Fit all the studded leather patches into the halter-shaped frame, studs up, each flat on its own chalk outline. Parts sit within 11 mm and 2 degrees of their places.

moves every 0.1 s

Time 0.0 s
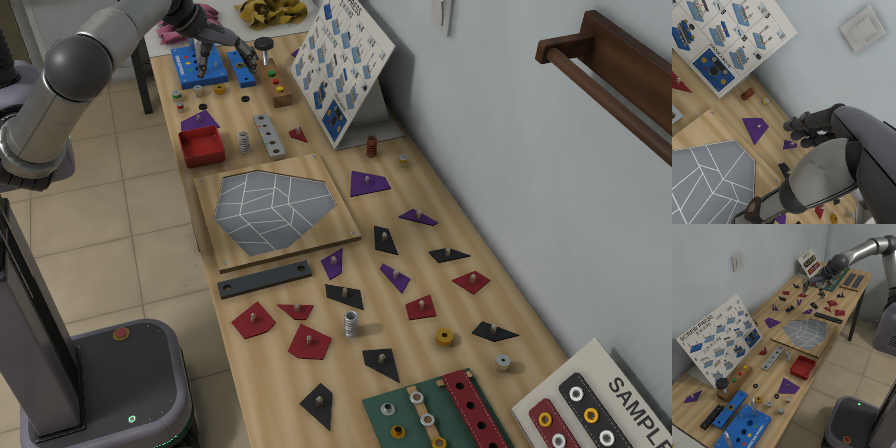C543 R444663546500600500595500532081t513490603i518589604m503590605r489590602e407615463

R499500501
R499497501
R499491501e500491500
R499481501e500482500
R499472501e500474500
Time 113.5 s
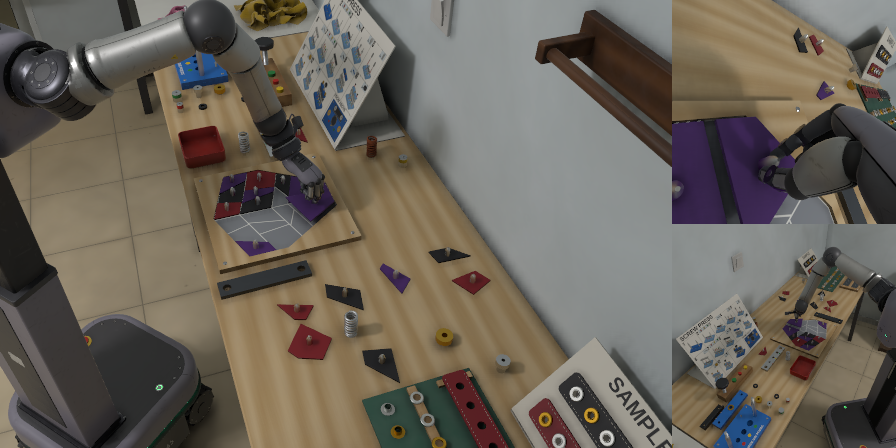C543 R485736531499600500578501438002t513529605i513550606m506537558r492535551e444625516

hold
hold
hold
hold
R499502501498499497500
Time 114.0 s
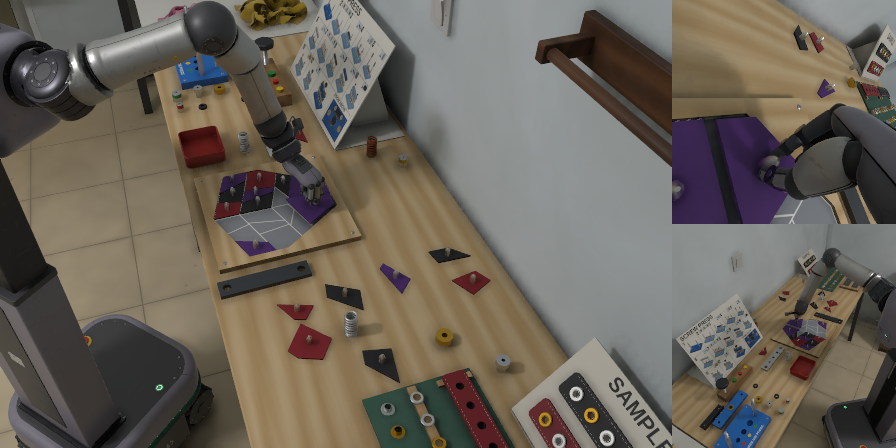C543 R485736531500600501578501437002t513529605i513550606m506537558r492535551e445626516

R499504502497498495500
R499507502
R499508502
R501506503
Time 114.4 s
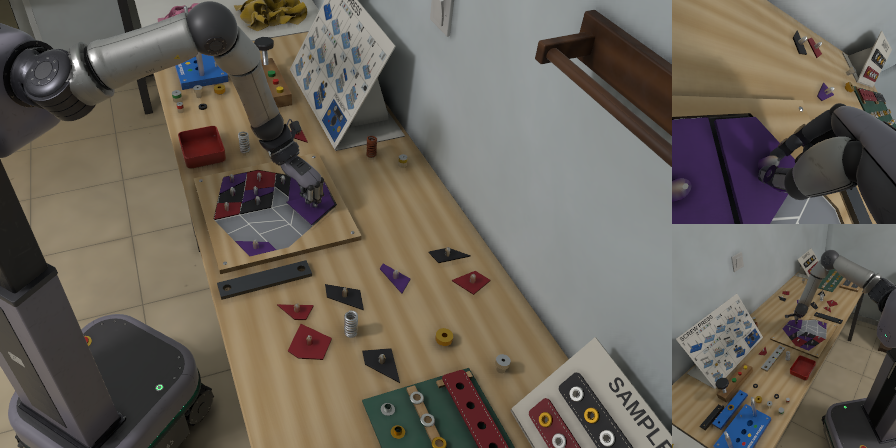C543 R485738531504600498579496439002t513529605i513550606m506537558r492535551e445628520

R503504503
R503502504
R502501502t500503499i500497499
R500501501t500501500i500499500
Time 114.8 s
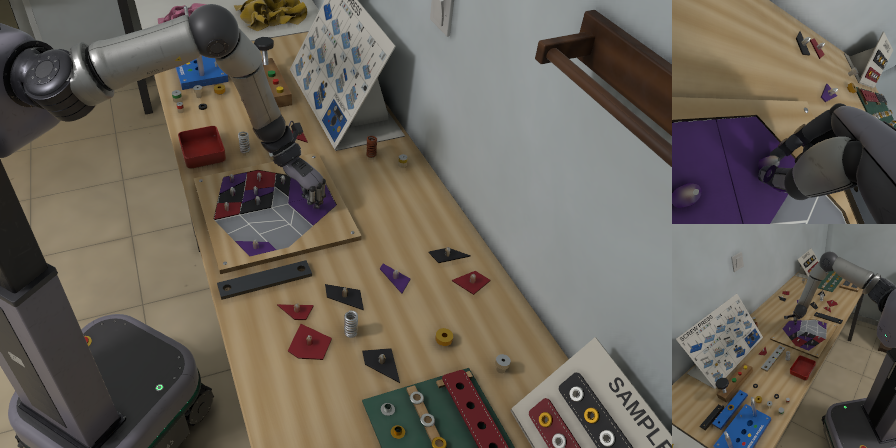C543 R486740532504600498579496439002t512530605i513550606m506537558r492535551e445630521

Rt500499500i500501500
Rt500498500i500502500
Rt500496500i499503500
Rt500495500i499505500
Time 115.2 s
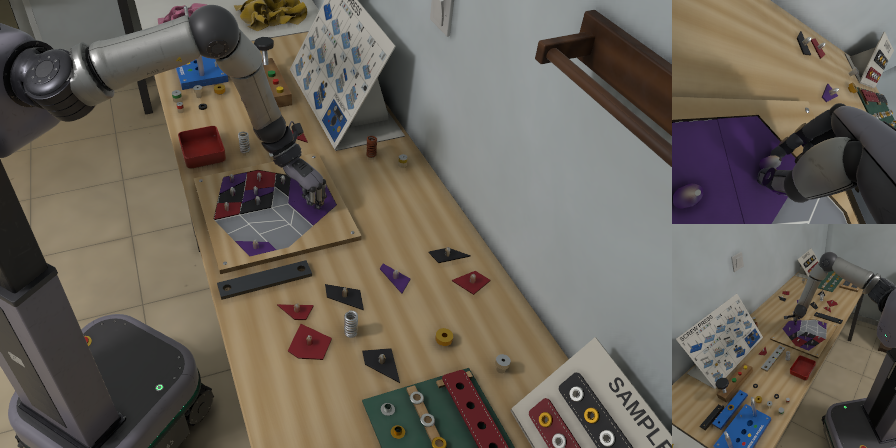C543 R486740532504600498579496439006t512526605i513553606m506537558r492535551e445630521

Ri499503500m500500502r500499502
Rt500498500i500501500m500499503r500499503
Rr500499503
Ri500499499m500500502r500500502
hold
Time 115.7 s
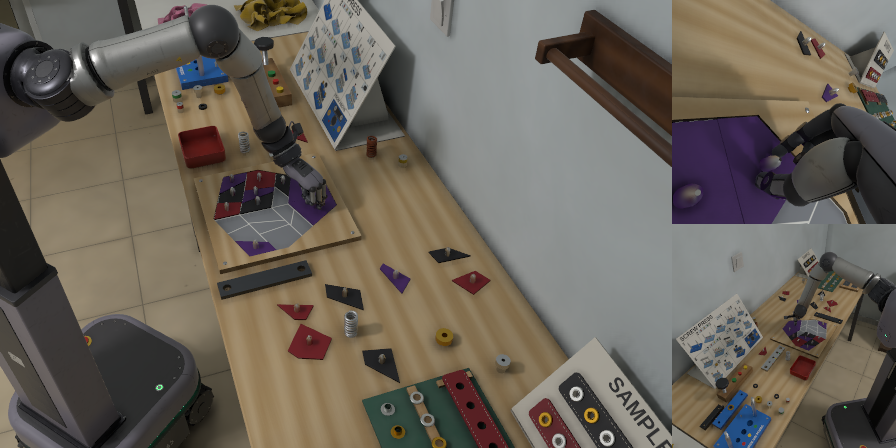C543 R486740532504600498579496439009t512524605i513555606m506536561r492534554e445630521

Rr500500501
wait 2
R500486500501500502500
R499474503502499504500
R497464518502495504500
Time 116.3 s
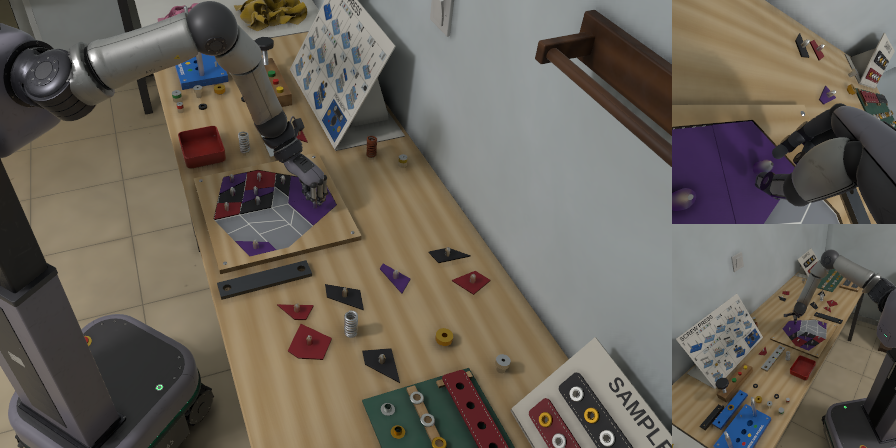C543 R486737532502600499579497439009t512524605i513554605m506537562r492534555e445628519

R492463537501490503500
R490471558500486501500
R487482573499484500500
R486492581500484500500
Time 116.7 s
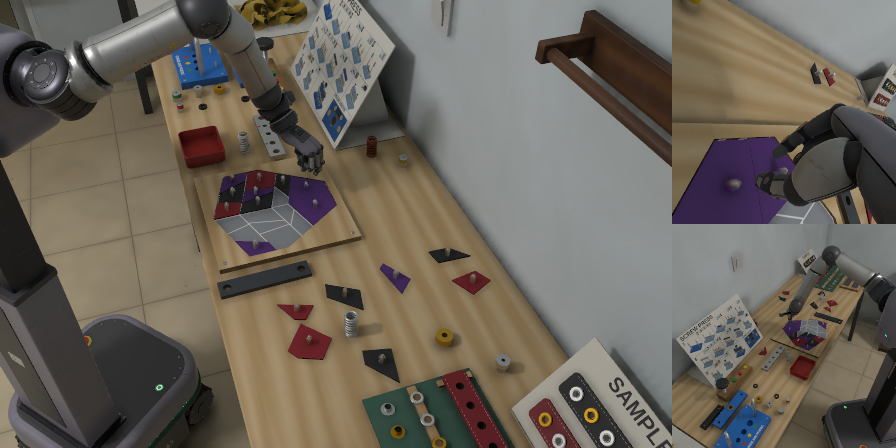C543 R484728546500600500586500449009t512524605i513554605m506537562r492534555e442622522

R485498584500483500500
R484500585500483500500
R484500586500483500500
R484500586501483500500
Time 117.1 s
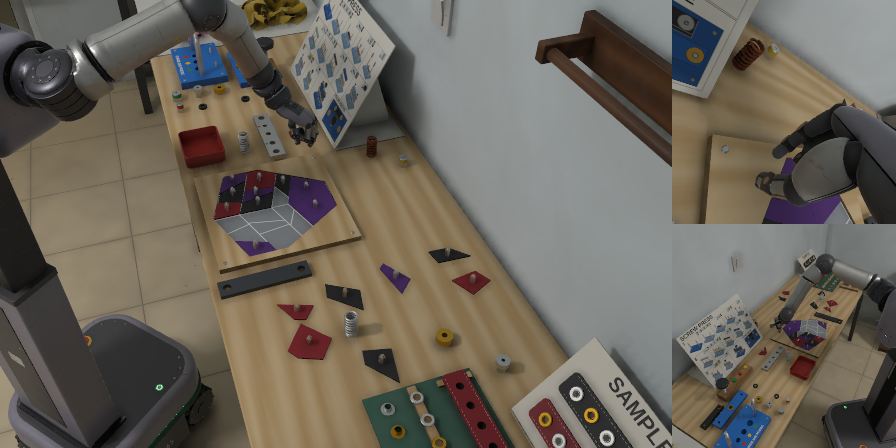C543 R479727576500600499594499467009t512524605i513554605m506537562r492534555e438626537

R484501585501483500500
R485505578501484500500
R487511568500486500500
R490517550500488500500
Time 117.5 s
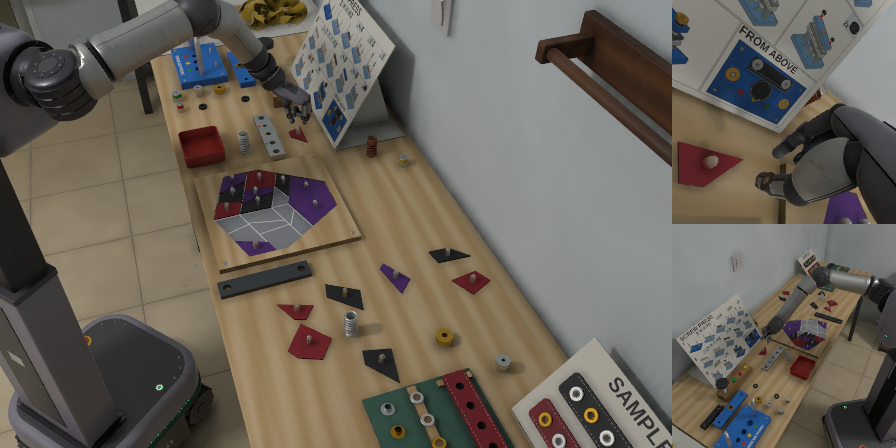C543 R475730600500600499599500483009t512524605i513554605m506537562r492534555e432634549

R493520532501491500500
R495516517
R497509507501497500500
hold
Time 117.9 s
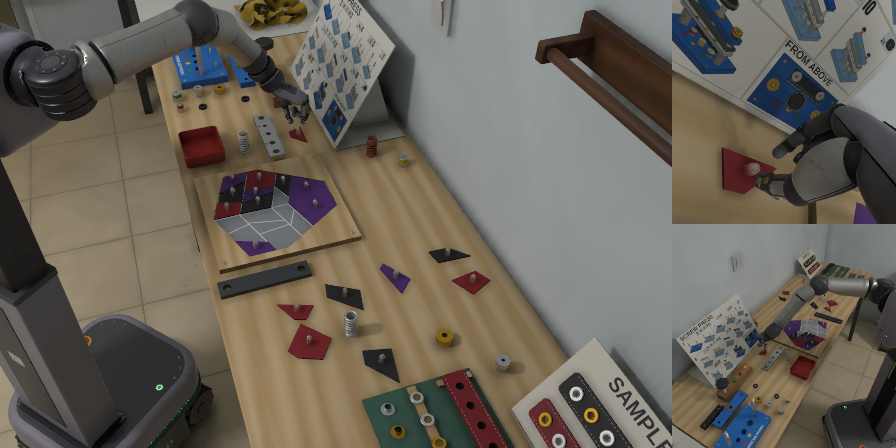C543 R474735606500600499599500490009t512524605i513554605m506537562r492534555e429642554

hold
hold
R500508499
R500517499
R499521499
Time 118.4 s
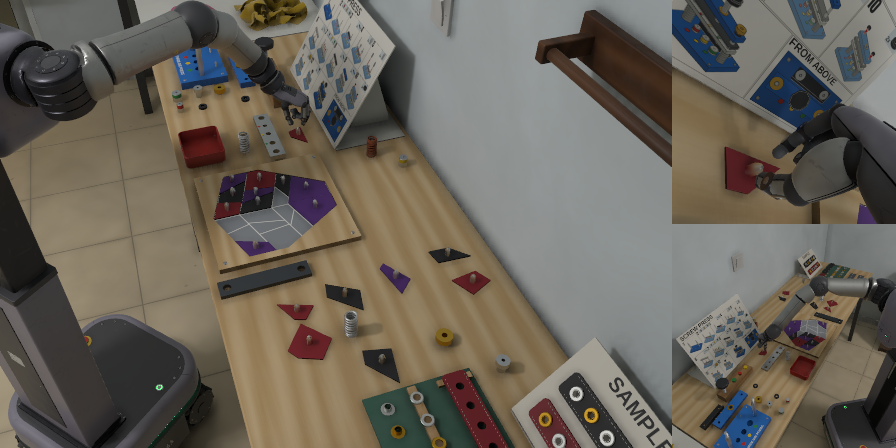C543 R474737606500600500600500490009t512524605i513554605m506537562r492534555e429644554

R499518499
R499511500501500499500
R499505500
hold
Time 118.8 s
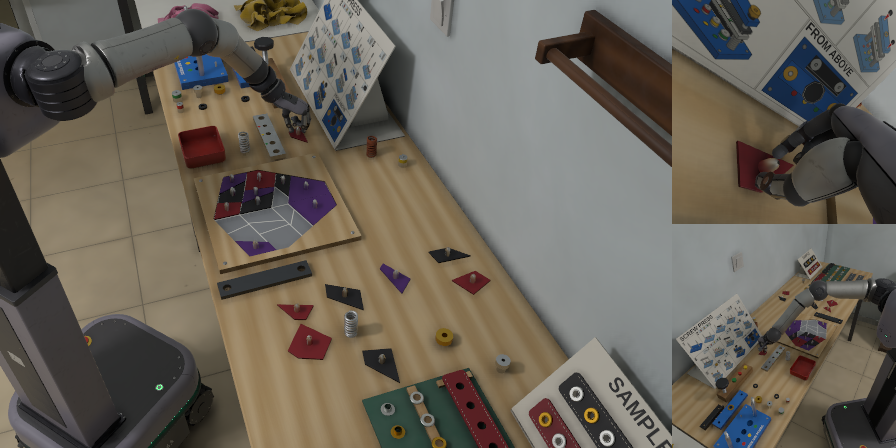C543 R474742606500600500600500490009t512524605i513554605m506537562r492534555e429648555

Rt500506499i500497500
Ri500496500
Rt500506500i500496500
Rt500504500i500496500
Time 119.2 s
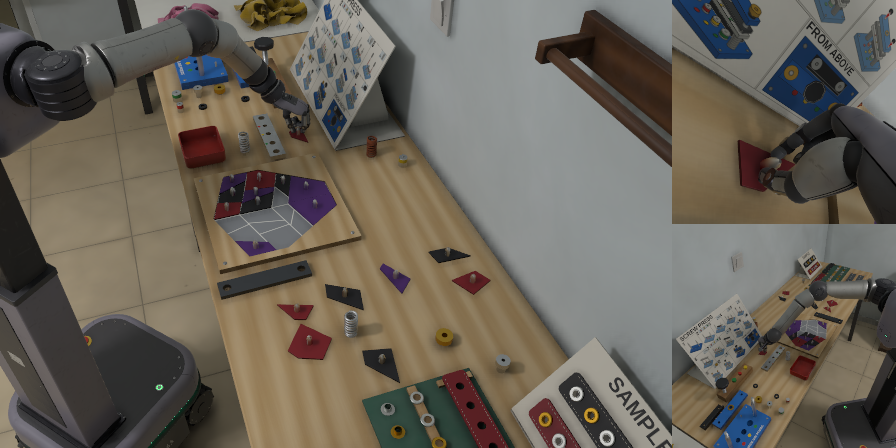C543 R474742606501600500600499490003t512528604i513551605m506537562r492534555e429648555

Rt501500500i500499500
Rt501504498i501495498m500500499r500500499
Rt501505498i501494498m500500497r500500497
Rt500507498i501493498
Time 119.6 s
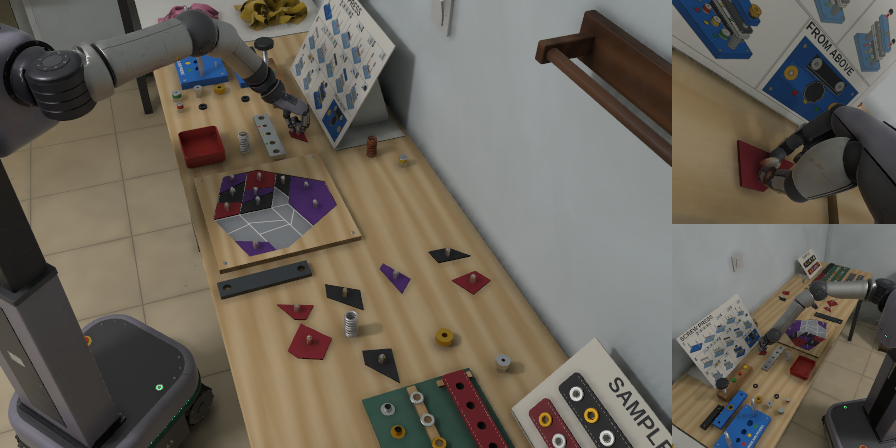C543 R474742606501600500600499490002t513529604i513550605m506537561r492534554e429648555

Rm500500497
Rm500500497r500500498
Rr500500498
Rm500500497r500500498
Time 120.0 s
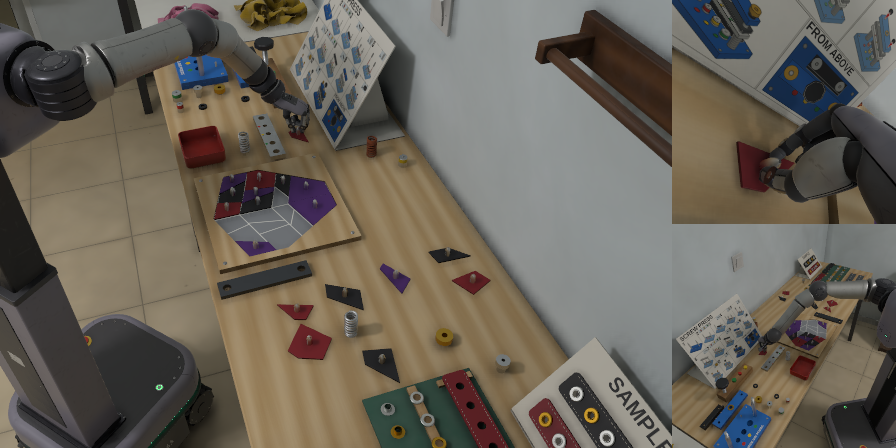C543 R474742606501600500600499490002t512529604i513550605m506537557r492534551e429648555

hold
R499497499
R499487499t501505499i501495499r500501499
R498475500500497500500t501504499i501496499m500500501
R492467501500487500500r500501500
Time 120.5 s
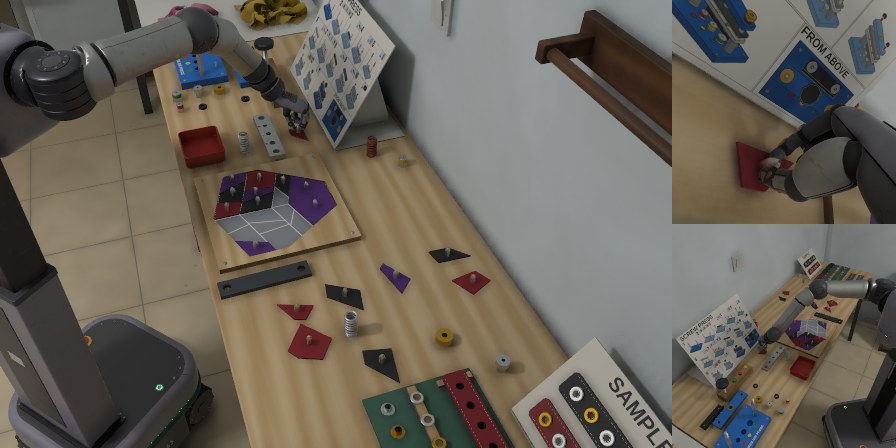C543 R474739606501600500600499491002t512529604i513550605m506537555r492535550e429646554

R485465501500475500500i500496499r500500501
R475470501500465500500t500503499i500497499m500500501
R466476502499459500500r500500501
R459484502499456500500m499500501
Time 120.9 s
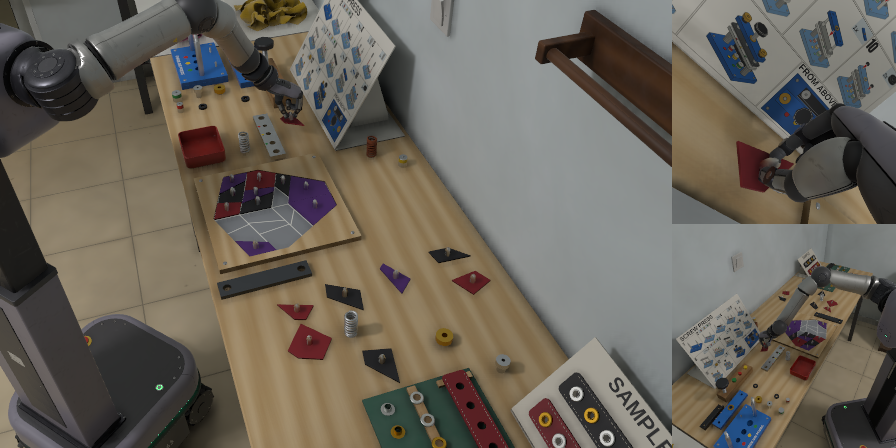C543 R468730607501600500598499522002t512529604i513550605m506537557r492535551e431632550

R455490503499455500500r500500501
R454495503500455501500t501503499m500500501
R453497503500454501500
R453499504500454501500
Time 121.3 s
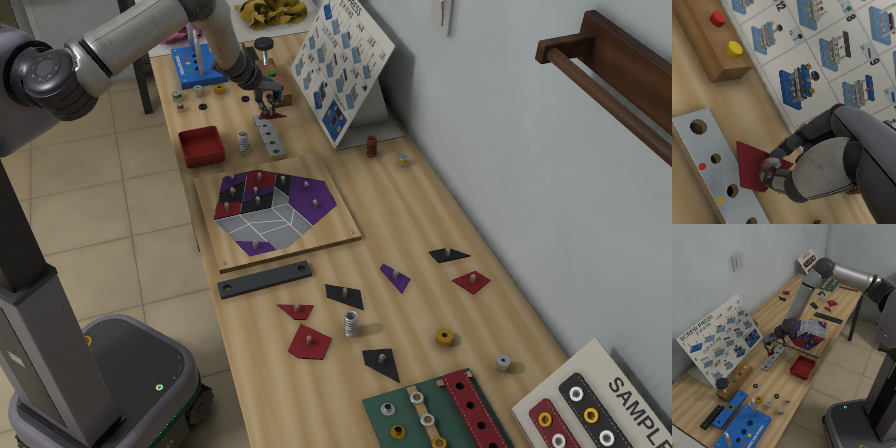C543 R455727608501600500576499565002t513529604i513550605m506537558r492535551e432625545

R453499503500454500500
R454499504500454500500
R454499504500455500500
R454499504500455500500
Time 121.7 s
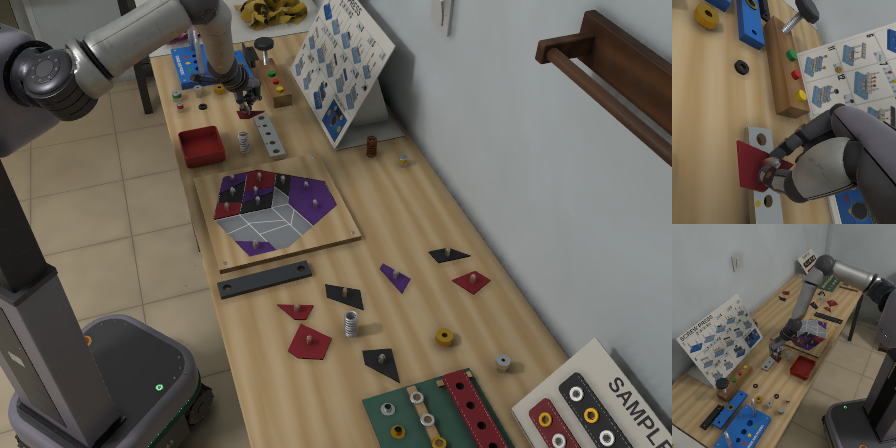C543 R441727609501600500536500593002t513529604i513550605m506537558r492535551e435625541

R454500504500455500500
R454500503500454500500
R455499504500454500500
R455499504499454500500
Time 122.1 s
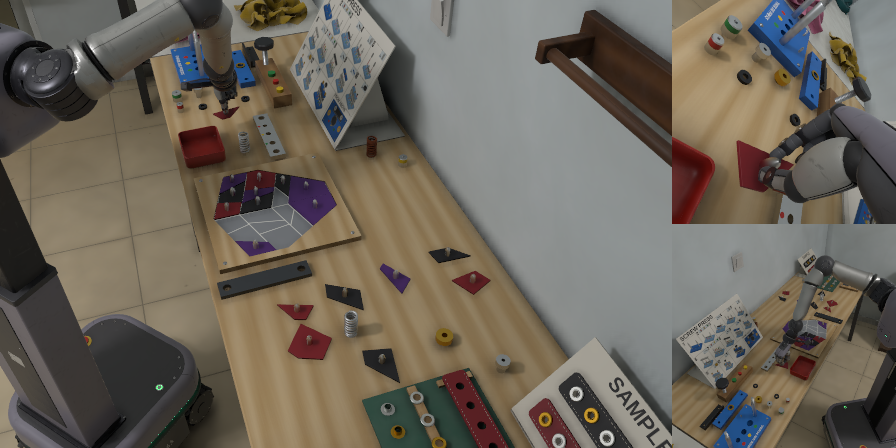C543 R427727610501600500488500599002t513529604i513550605m506537558r492535551e436626540

R454499504499455500500
R454499504500455500500e492508517
R454499503500455500500
R455499504500456500500
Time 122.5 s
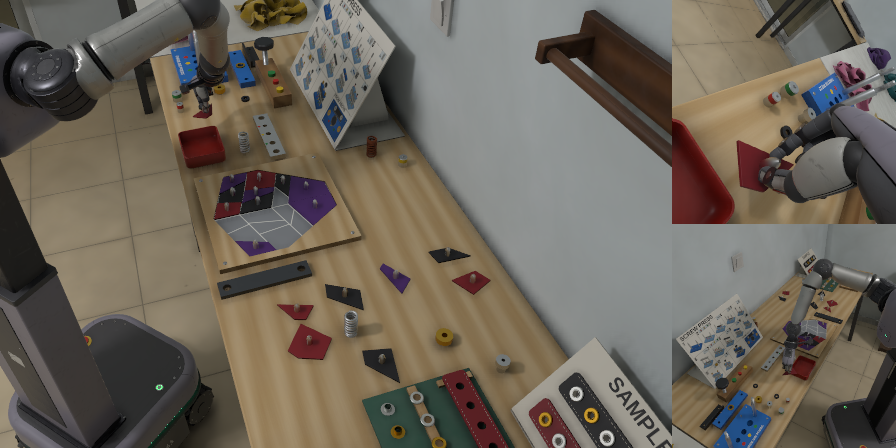C543 R414727611501600500447501585002t513529604i513550605m506537558r492535551e434628545

R457500503500457500500
R462500503500462500500
R469500502500469500500
R479499501500480501500
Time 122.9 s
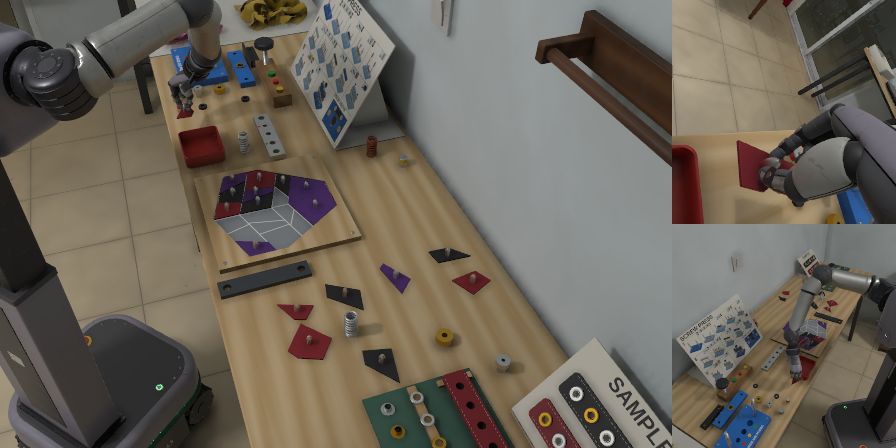C543 R402728612501600500416501554002t513529604i513550605m506537558r492535551e429631551

hold
hold
hold
hold
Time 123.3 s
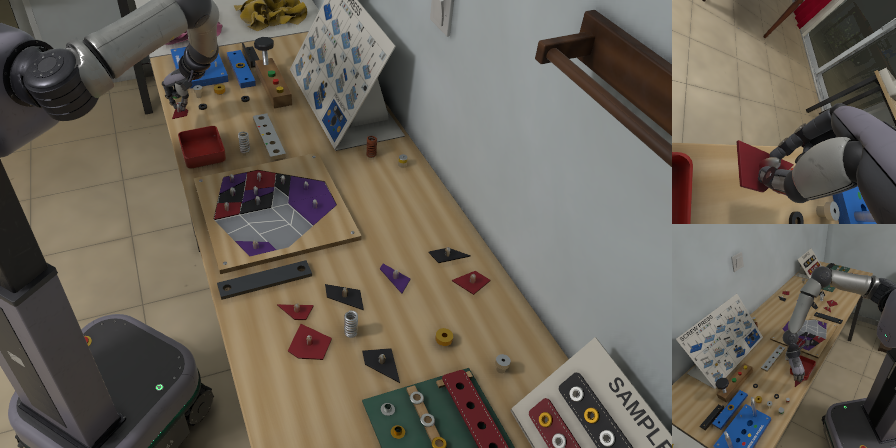C543 R398727612500600500409500542002t513529604i513550605m506537558r492535551e428632553

hold
B499495500
B497487500
B493476500
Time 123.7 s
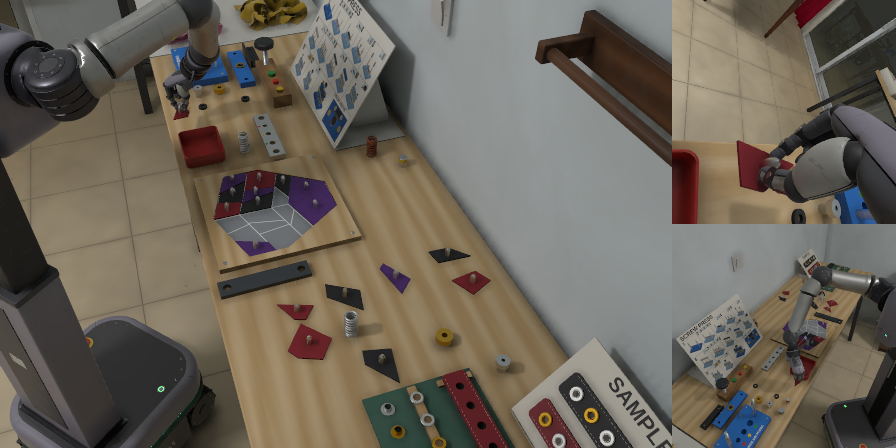C543 R400728611500600500409500542002t513529604i513550605m506537558r492535551e430632551

R501499497500500500500 B490466500
B488457499
B487450499
B485444499
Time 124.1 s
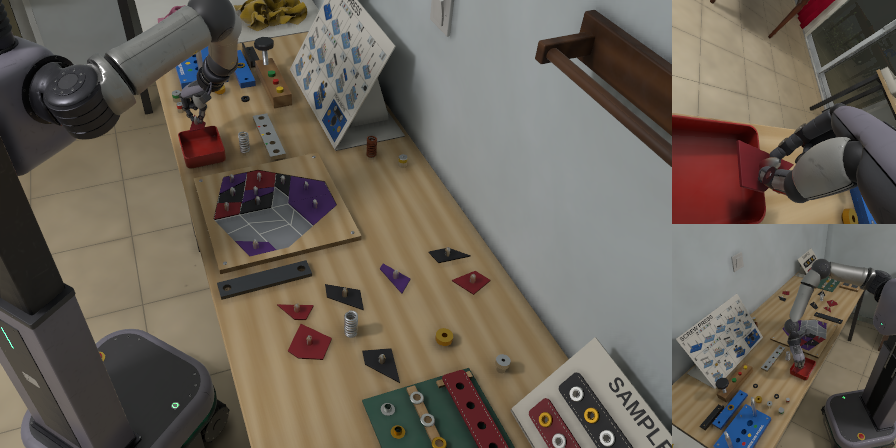C543 R413727596500600500409500542002t513529604i513550605m506537558r492535551e442632539

B483438500
B482434500
Rt499503499m500500501 B481432500
B481432499
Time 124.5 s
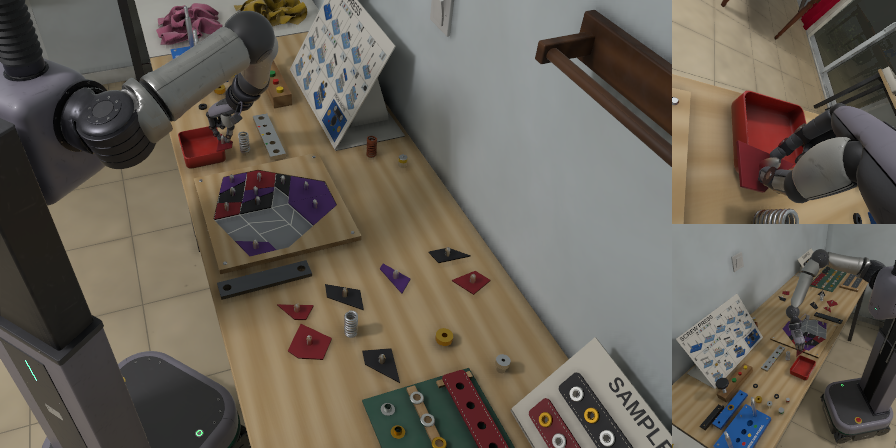C543 R433727575500600500409500542002t512529604i513550605m506537558r492535551e461632518

B481432499
B482434499
B483438500
B485444500
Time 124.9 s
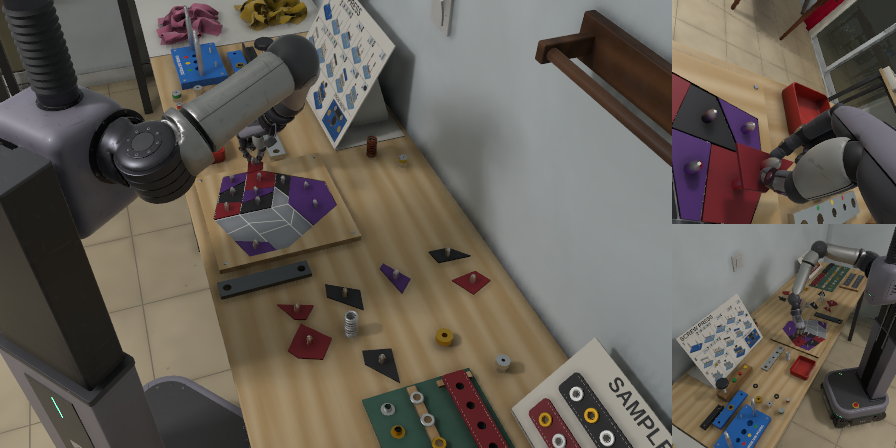C543 R453727554500600500410500543002t512529604i513550605m506537559r492535551e481632497

B487450500
B489457499
B490466500
B493476500
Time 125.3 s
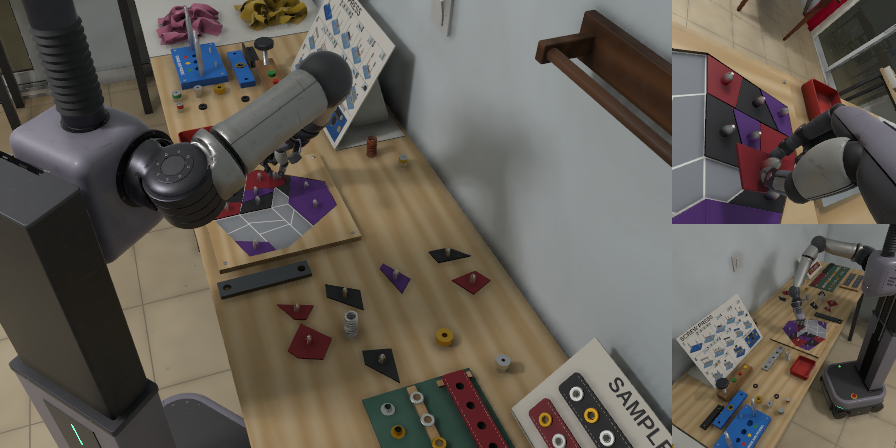C543 R464727542500600500410500543002t512529604i513550605m506537559r492535551e494632483

B496485500
Rt501503499
hold
hold
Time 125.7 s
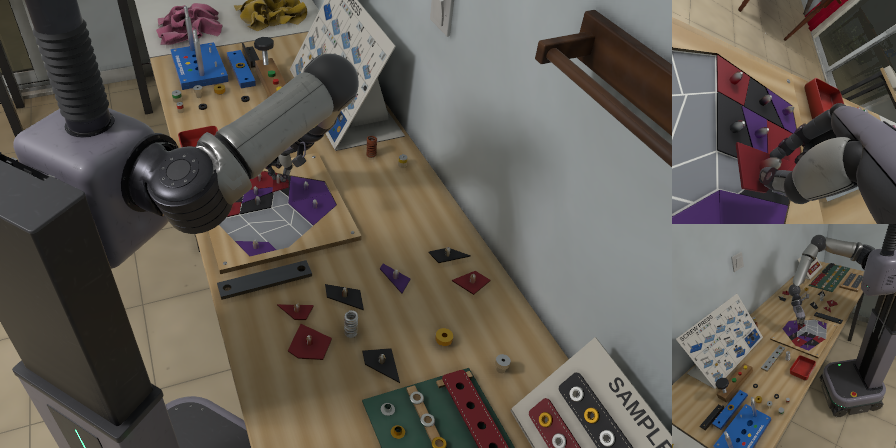C543 R466728540500600500410500543002t512529604i513550605m506537559r492535551e496632480

hold
R500499499
hold
hold
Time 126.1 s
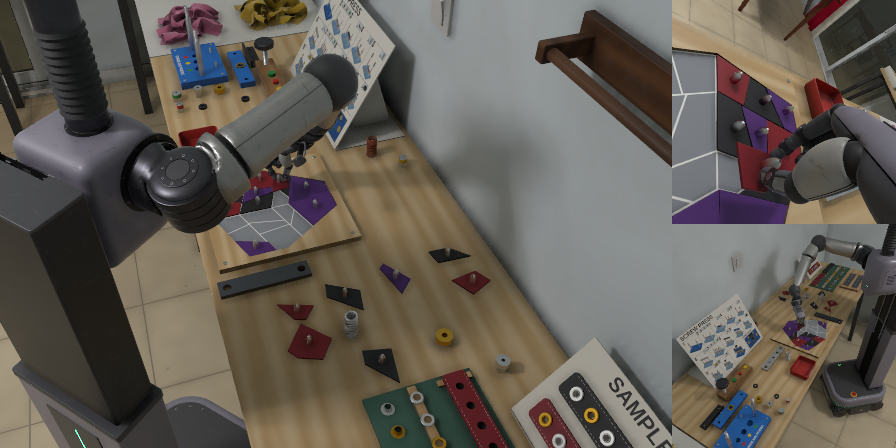C543 R467727540500600500410500543002t512529604i513550605m506537559r492535551e496632480

hold
R497509501
R497518502500499500500
R497525503
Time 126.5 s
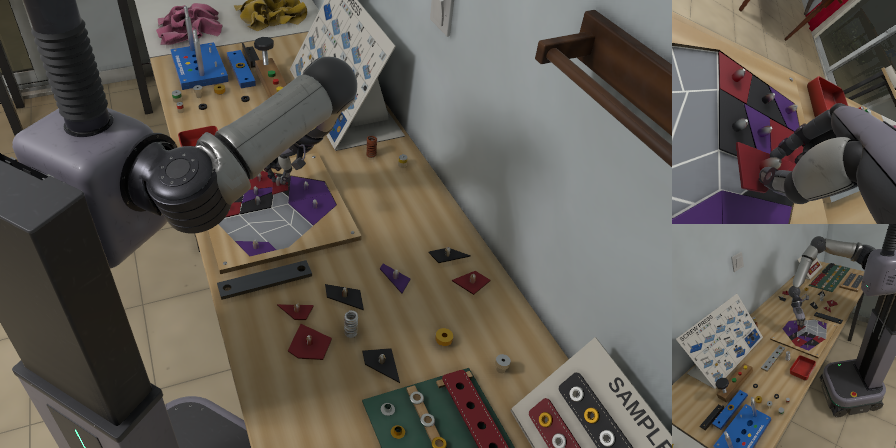C543 R466731540500600500409500542002t512529604i513550605m506537559r492535551e496634481

R498525502
R498517501
R499509500
R499503500
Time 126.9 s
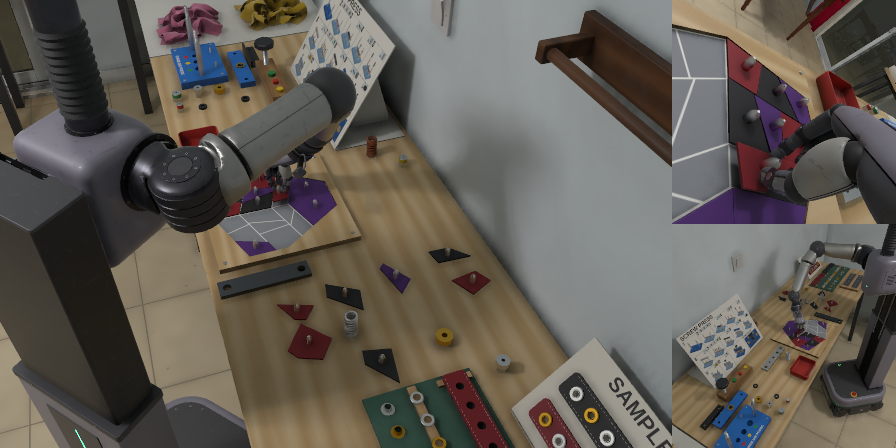C543 R466736541500600500409500542002t512529604i513550605m506537559r492535551e496639483

hold
hold
hold
R499501500500503502500
R499503500500506504500
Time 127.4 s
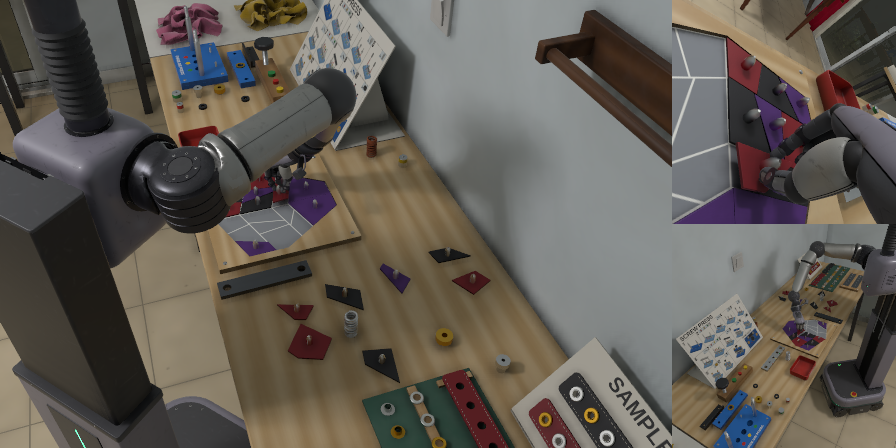C543 R466737541499600500410499543002t512529604i513550605m506537559r492535551e496640483

R499504500500506505500
R499504500
R499503500
R499503500
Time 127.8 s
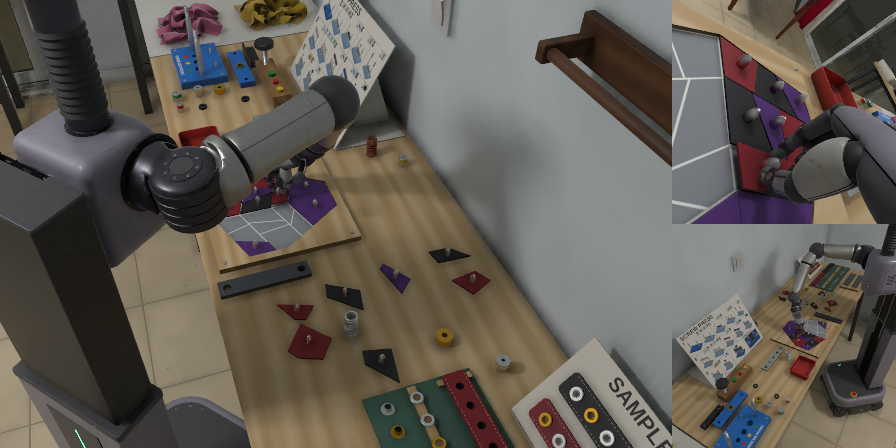C543 R466738541495600500412496547002t512529604i513550605m506537559r492535551e497642482

R499503500
R499504500
R499504500
R499504500t501502500i500498499
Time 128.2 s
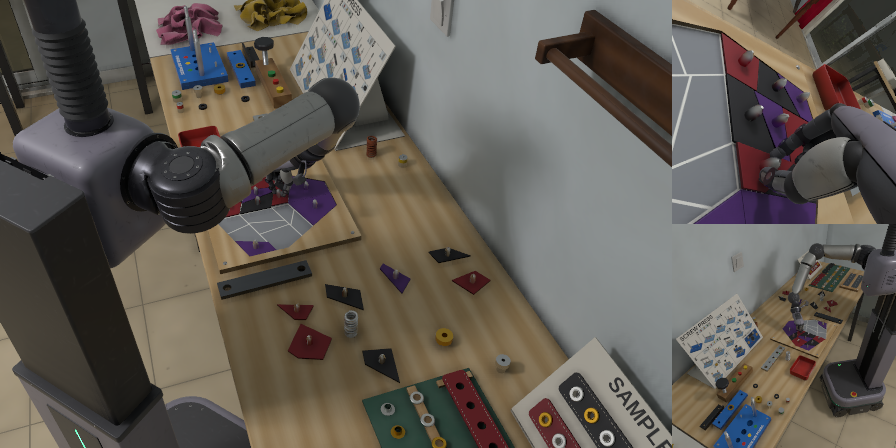C543 R466739541495600500412496547002t512529604i513550605m506537559r492535551e497644482

R499503500t500501500i500499500
Rt500499500i500501500
Rt500498500i500502500
Rt500497500i500503500
hold
Ri499503500m500500501r500500501
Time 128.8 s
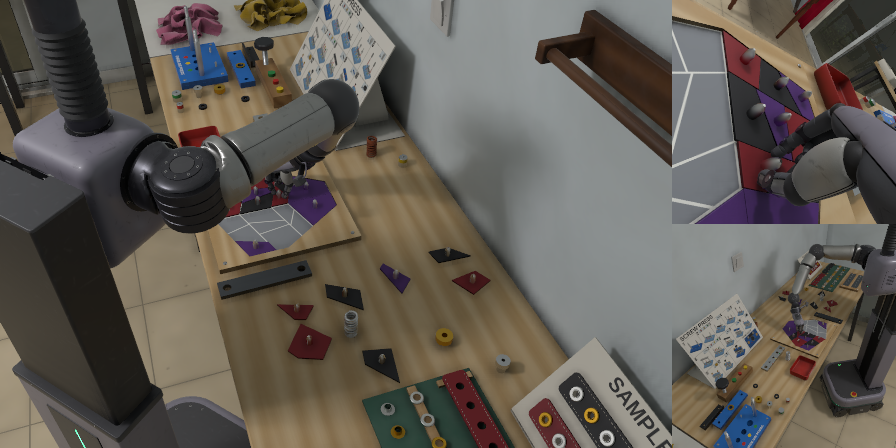C543 R466740541495600500412496547007t512525604i513553605m506537559r492535551e497644482

Rm500500502r500499503
Ri500501500m500499503
Rt500499500m500500502r500499502
Rr500500501
Rm499500501r500500501
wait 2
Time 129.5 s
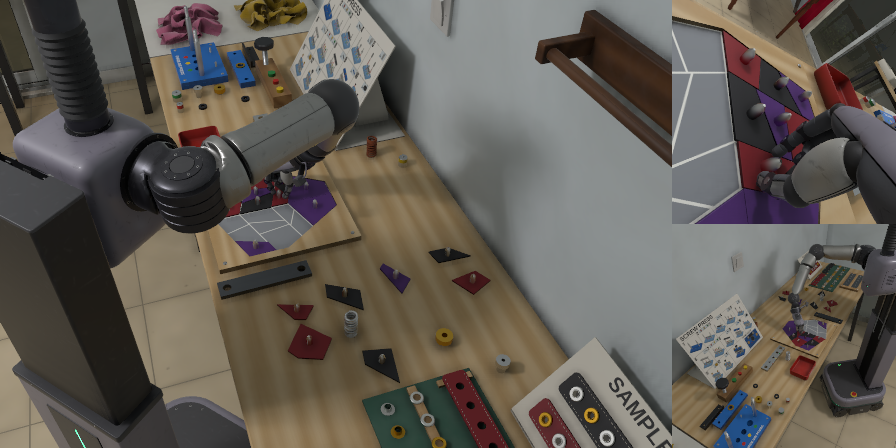C543 R466740541495600500412496547009t512524604i513554605m505537562r492534555e497644482

R498487499500501497500
R500475498500503495500
R511464493500513495500
R526463485499524496500
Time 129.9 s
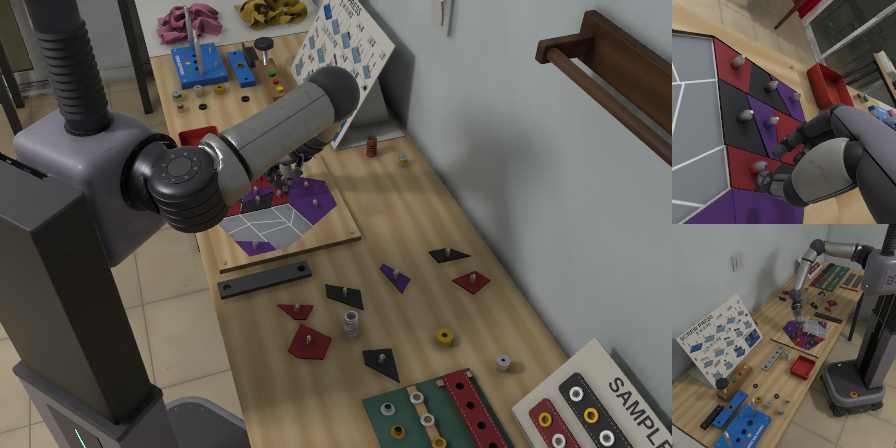C543 R467733540499600500415499553009t512524604i513554605m505536562r492534555e497638481

R544471477499534498500
R556482470500540499500
R563491467500543500500
R566496465500544500500
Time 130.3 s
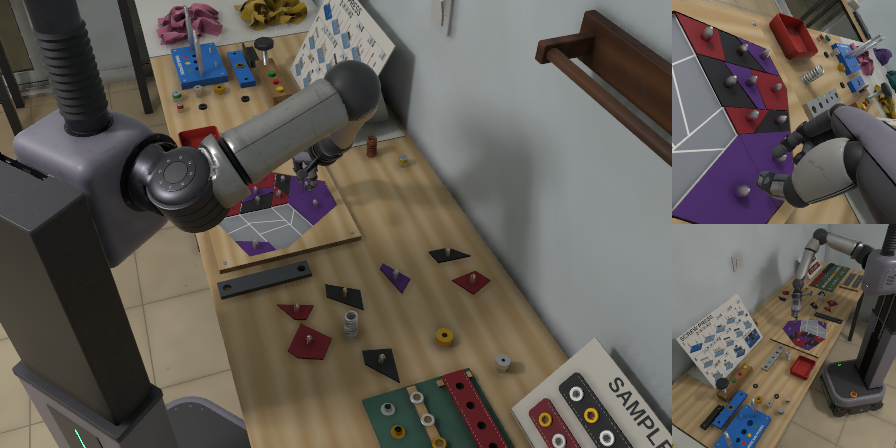C543 R485727532500600500444500583009t512524604i513554605m505536562r492534555e505628468

R567498465500545500500
R568499465500545500500
R568499465500545500500
R568499465500545500500
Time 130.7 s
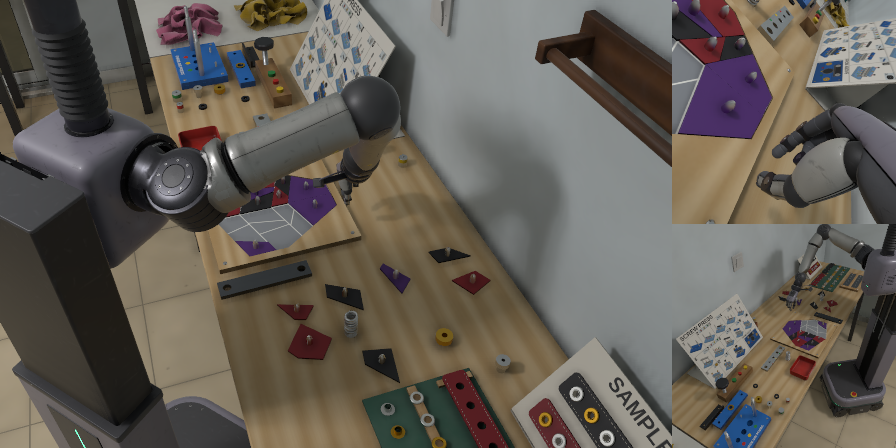C543 R506727521500600500489500599009t512524604i513554605m505536562r492534555e511626453

R567499465500544499500
R567500465500545499500e505499471
R567500465500545499500e504500476
R568499465500545500500e503501482
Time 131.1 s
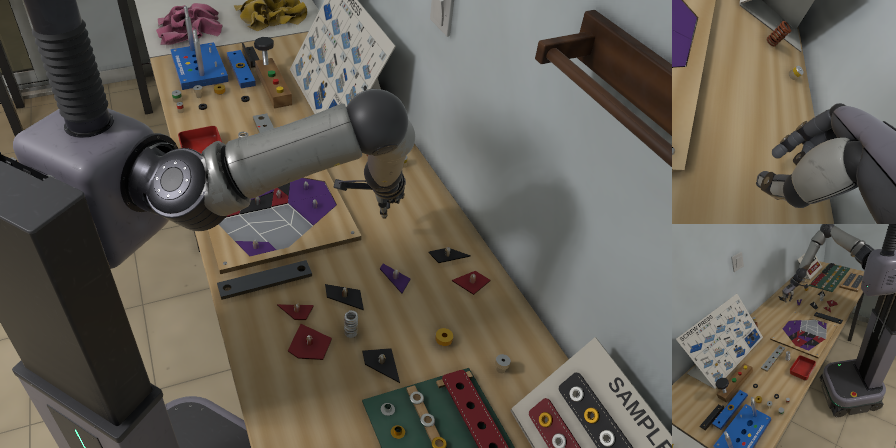C543 R528727510500600500537500593009t512524604i513554605m505536562r492534555e513625443

R568499465500544500500
R567500465499544500500
R561505468499541499500
R553511473499537499500
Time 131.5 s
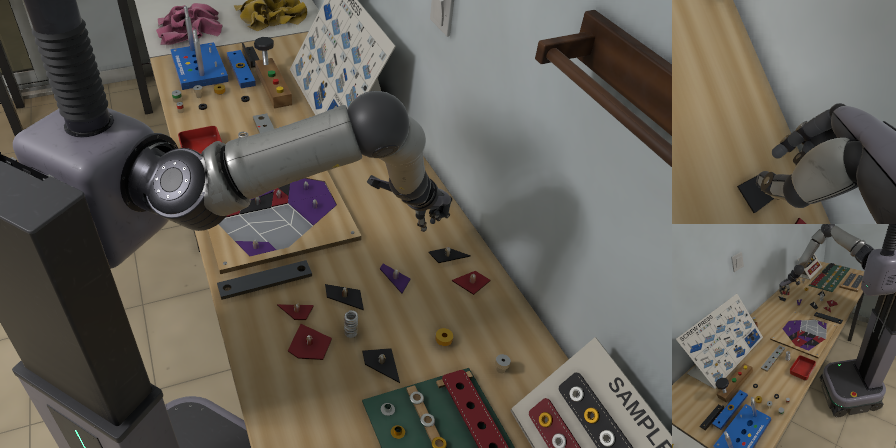C543 R548728500499600500575500566009t512524604i513554605m505536562r492534555e513625441

R538517481500530499500
R525520487500523499500
R512515493500514499500
hold
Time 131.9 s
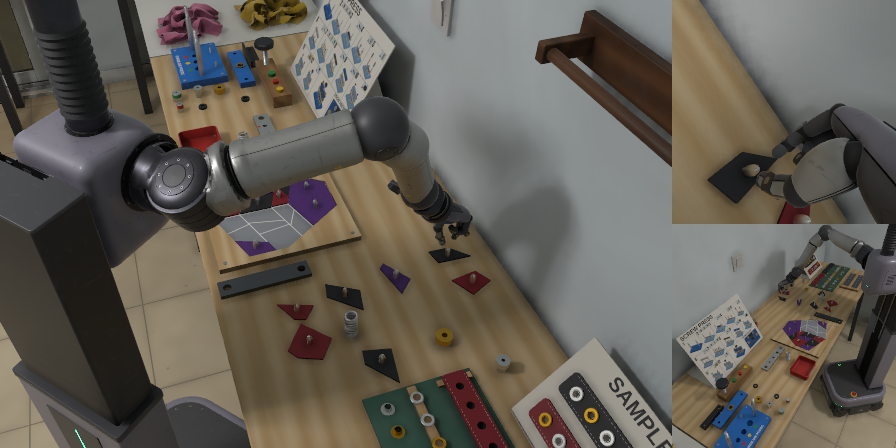C543 R557734496500600500589500546009t512524604i513554605m505536562r492534555e514630445

hold
R499500500
hold
hold
R500510500
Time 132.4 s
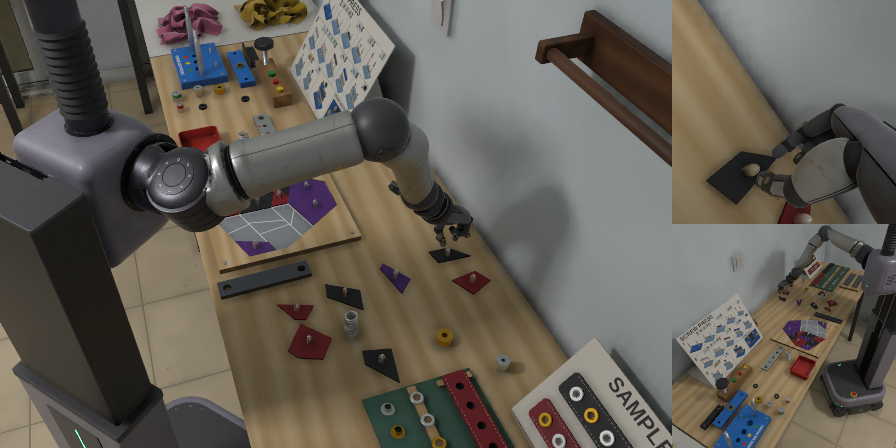C543 R557734496500600500589500545009t512524604i513554605m505536562r492534555e514630446

R500519500
R500523499
R499520500
R499512500e503514497
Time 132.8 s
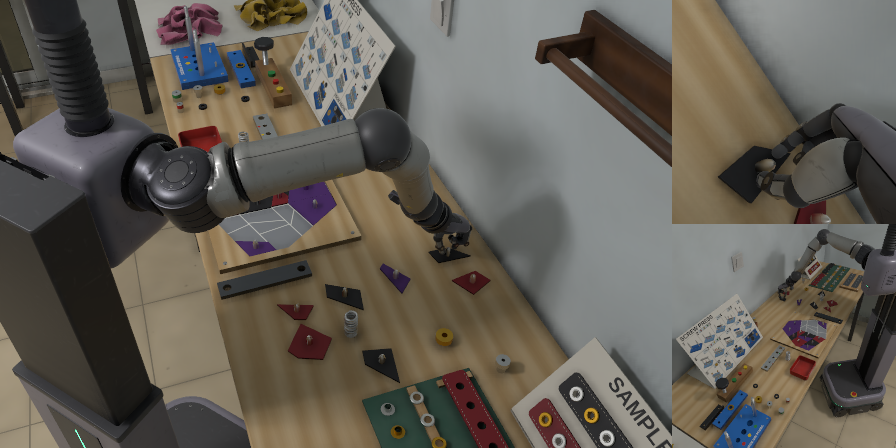C543 R557741496500600500589500545009t512524604i513554605m505536562r492534555e515635447

Re502508495
hold
Rt501503500i500496500
Rt500504500i500495500
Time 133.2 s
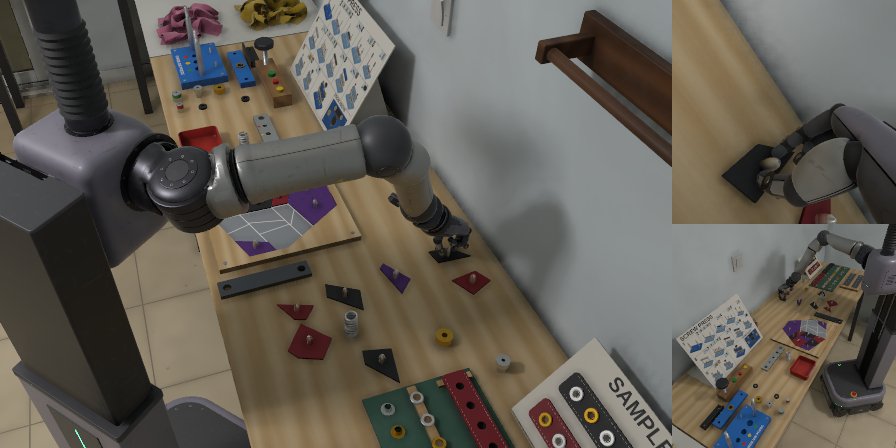C543 R557742496500600500589500545006t512526604i513553606m505536562r492534555e515638446

Ri500495500
Rt500504500i500494500
Rt500502500i500498500
Rt501503499i501495498m500500499
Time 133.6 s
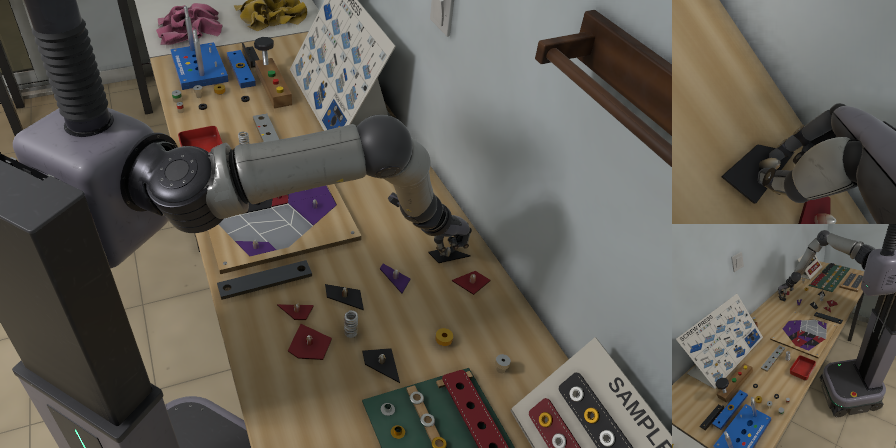C543 R557742496500600500589500546003t512528605i513550606m505536562r492534555e515638446

Rt501506498i501493497m501500497r500500498
hold
Rt501508498i501494498m500500497r500500497
Rm500500497
Rr500500498
Rt500506498i501493498m500500497r500500498
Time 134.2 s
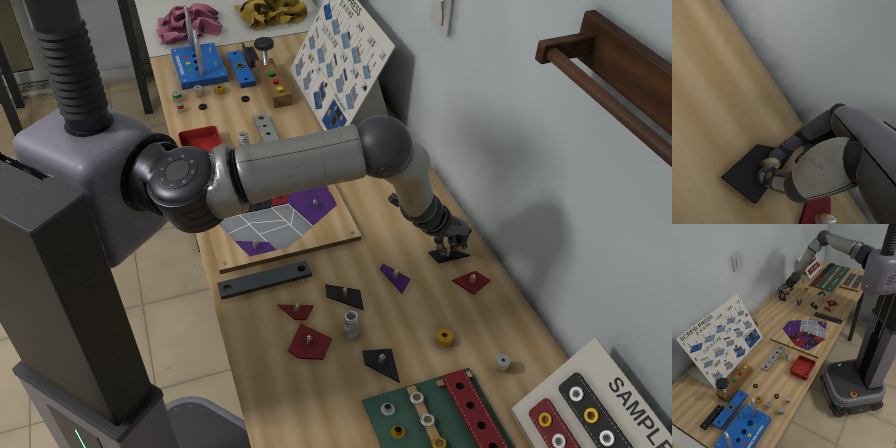C543 R557742496500600500589500546002t513528604i513548605m505537558r492534552e515638446

hold
R499497500
R499486500t501505499i501495499r500501499
R496473501500497500500
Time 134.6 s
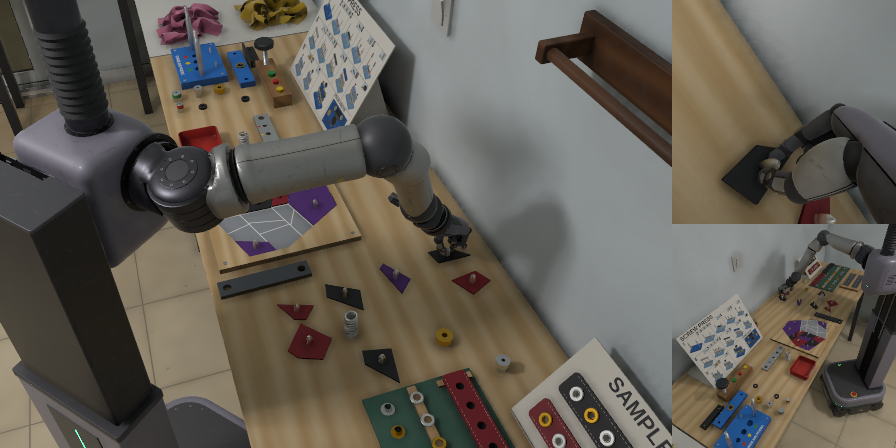C543 R557741496500600500589500546002t512528604i513548606m505537556r492534550e515637445

R485463505501486500500i501496499m500500501r500501500
R472460508500474500500t501504499
R455468513500463500500r500500501
R442478516500458500500m500500501
